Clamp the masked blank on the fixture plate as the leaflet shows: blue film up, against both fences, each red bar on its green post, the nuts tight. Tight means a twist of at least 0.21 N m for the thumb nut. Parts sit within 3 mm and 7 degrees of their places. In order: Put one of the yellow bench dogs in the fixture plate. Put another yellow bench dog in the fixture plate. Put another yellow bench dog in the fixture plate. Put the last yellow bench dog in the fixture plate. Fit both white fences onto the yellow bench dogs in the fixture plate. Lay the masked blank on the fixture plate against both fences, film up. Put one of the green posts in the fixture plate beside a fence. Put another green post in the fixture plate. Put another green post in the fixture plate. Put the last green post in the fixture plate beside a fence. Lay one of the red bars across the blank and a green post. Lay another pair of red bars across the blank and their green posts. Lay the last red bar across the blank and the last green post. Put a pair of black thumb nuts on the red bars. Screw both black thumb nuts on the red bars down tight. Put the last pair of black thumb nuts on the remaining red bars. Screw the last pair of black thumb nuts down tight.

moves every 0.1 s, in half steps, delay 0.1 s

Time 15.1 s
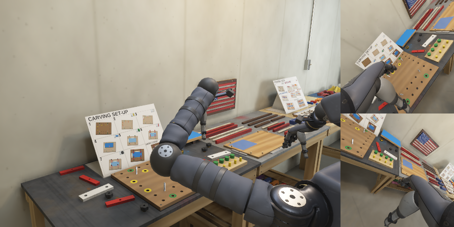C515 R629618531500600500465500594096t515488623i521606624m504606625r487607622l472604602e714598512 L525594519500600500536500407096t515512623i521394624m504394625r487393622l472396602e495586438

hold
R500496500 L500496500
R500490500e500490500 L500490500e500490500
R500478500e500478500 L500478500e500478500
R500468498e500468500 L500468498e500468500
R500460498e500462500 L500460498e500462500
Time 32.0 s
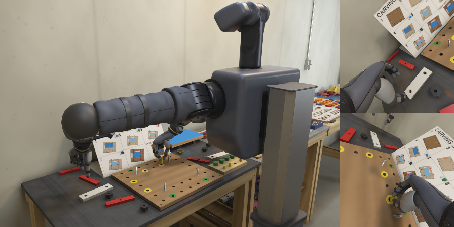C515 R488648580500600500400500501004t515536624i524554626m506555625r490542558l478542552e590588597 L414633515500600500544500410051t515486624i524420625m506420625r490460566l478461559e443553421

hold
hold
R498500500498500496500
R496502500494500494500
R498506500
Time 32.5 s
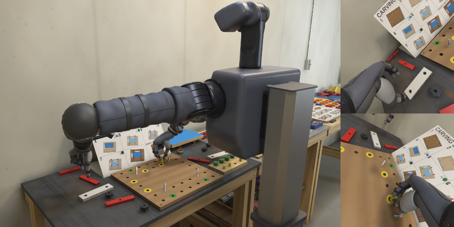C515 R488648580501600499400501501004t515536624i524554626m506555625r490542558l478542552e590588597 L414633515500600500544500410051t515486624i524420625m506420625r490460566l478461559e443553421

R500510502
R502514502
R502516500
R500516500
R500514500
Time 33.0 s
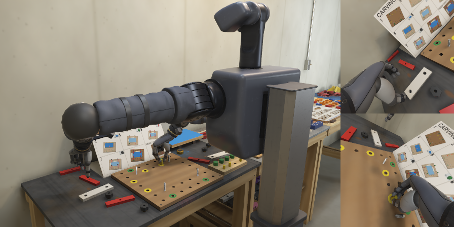C515 R488651580502600497400502501004t515536624i524554626m506555625r490542558l478542552e589589596 L414633515500600500544500410051t515486624i524420625m506420625r490460566l478461559e443553421

R500510500
hold
Rm500497499r500500499
hold
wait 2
Rt500503499i500498499m500498499
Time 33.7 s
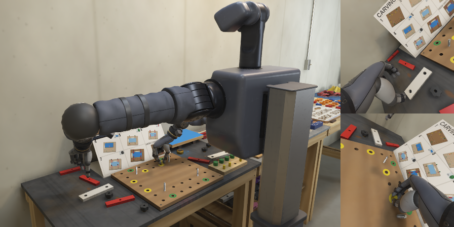C515 R488653580502600497400502501004t515536624i524554626m506555625r490542557l478542552e589590595 L414633515500600500544500410051t515486624i524420625m506420625r490460566l478461559e443553421

R500500500t500501500i500500501m499500500
Rt500499500i500502500m500502500
Rt500497500i500503500m500503500
Rt500496500i500505500m500504500
Rt500494500i500510500m500508500r500500502l500500502
Rt500497500i500507499l501498503
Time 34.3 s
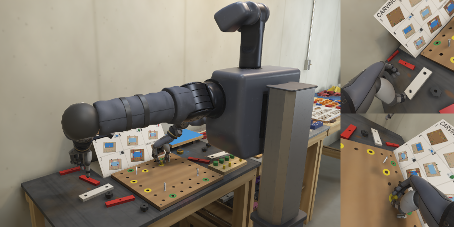C515 R488653580502600497400502501012t515532624i524559626m505559625r490542557l478542552e589590595 L414633515500600500544500410051t515486624i524420625m506420625r490460566l478461559e443553421

Rm501504500r500498506l500499502
Rl501498503
Rr500500503l501498503
R500498500r500500502l501499503
Rr500500502
R502488500l500500501
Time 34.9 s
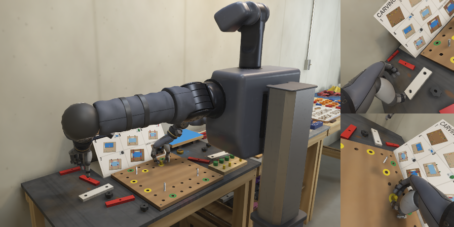C515 R488653580502600497400502501020t515529624i524564625m506564625r490541564l479538558e589590595 L414633515500600500544500410051t515486624i524420625m506420625r490460566l478461559e443553421

R502470500r500500501l500500501
R514460499500494500500r500500501l500500501
R538460494500486500500
R566470489500480500500t500499500m500501500
R589484487500472500500
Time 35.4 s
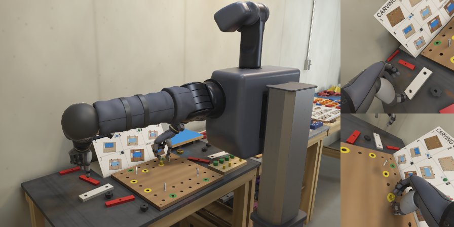C515 R492645580502600498400502496020t515529624i524565625m506564625r490540566l479539559e593586598 L414633515500600500544500410051t515486624i524420625m506420625r490460566l478461559e443553421

R603496485500468500500e589476517
R609500484500468502500e593474511
R609502482500466500500
R609502482500466500500
R607502482500466500500
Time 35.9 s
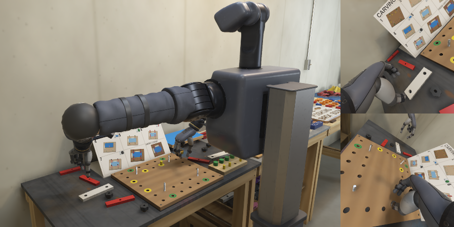C515 R519643576502600500405501468021t515528624i524565625m506565625r490540566l479539559e617580602 L414633515500600500544500410051t515486624i524420625m506420625r490460566l478461559e443554421

R607502482498468500500
R609502482498468500500
R609504482500466500500
R601504485500468500500
R589506487498472500500
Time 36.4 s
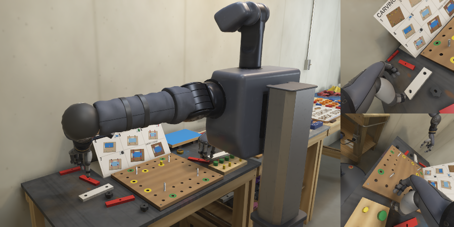C515 R548643571500600501419501441022t515528624i524565625m506565625r490540566l479539559e641573597 L414633515500600500544500410051t515486624i524420625m506420625r490460566l478461559e443554421

R570512490498478500500
R544520492500484498500
R522518497500490498500
R510512499500494500500
hold
